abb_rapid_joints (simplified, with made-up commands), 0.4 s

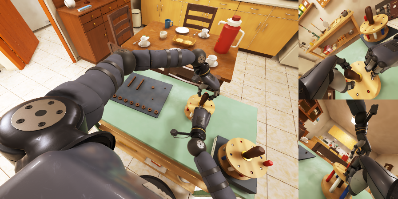R joints 18 9 -59 89 -60 -39 82, 551 82 93, 70 24 -67, 63 22 74, 0, tips 21 44 80, 17 48 125, 6 44 75, -10 40 66, -23 39 60. L joints 73 29 -81 70 99 -55 -40, 619 82 156, 0 1 -100, -30 95 1, 37, tips 15 -21 125, 24 -72 126, 6 -72 125, -10 -40 65, -22 -39 59. Torso joints 829. Base. Head 39 52. Camera 108 48 673, 47 38 -79, 63 -78 0
T_ROB_R: MoveAbsJ [17.8,9.1,-58.7,89.3,-60.5,-38.8,81.6], v10, fine, tool0;
T_ROB_R: g_MoveTo 0.0;
T_ROB_R: Set_thumb [21.2,44.1,80.2];
T_ROB_R: Set_index [17.1,48.4,124.6];
T_ROB_R: Set_middle [6.2,43.6,74.7];
T_ROB_R: Set_ring [-10.1,40.2,66.4];
T_ROB_R: Set_little [-22.6,39.2,59.8];
T_ROB_L: MoveAbsJ [72.9,29.2,-81.4,70.0,98.6,-55.3,-40.2], v10, fine, tool0;
T_ROB_L: g_MoveTo 36.6;
T_ROB_L: Set_thumb [15.3,-20.7,124.8];
T_ROB_L: Set_index [23.6,-72.3,126.0];
T_ROB_L: Set_middle [6.5,-72.2,125.5];
T_ROB_L: Set_ring [-9.9,-40.3,65.4];
T_ROB_L: Set_little [-21.8,-39.1,59.1];
Set_torso [828.7];
Set_base [0.0,0.0,0.0];
Set_head [38.8,52.4];

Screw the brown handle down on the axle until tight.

T_ROB_R: Set_thumb [20.9,43.8,80.4];
T_ROB_R: Set_index [17.2,46.8,124.2];
T_ROB_R: Set_middle [6.4,43.0,74.8];
T_ROB_R: Set_ring [-10.2,40.6,66.9];
T_ROB_R: Set_little [-22.3,38.3,60.5];
T_ROB_L: MoveAbsJ [75.4,33.6,-88.7,86.1,66.3,-47.2,20.5], v200, fine, tool0;
T_ROB_L: Set_thumb [15.3,-20.8,124.8];
T_ROB_L: Set_index [23.5,-72.2,126.0];
T_ROB_L: Set_middle [6.5,-72.3,125.5];
T_ROB_L: Set_ring [-9.9,-40.3,65.7];
T_ROB_L: Set_little [-21.5,-39.1,59.3];
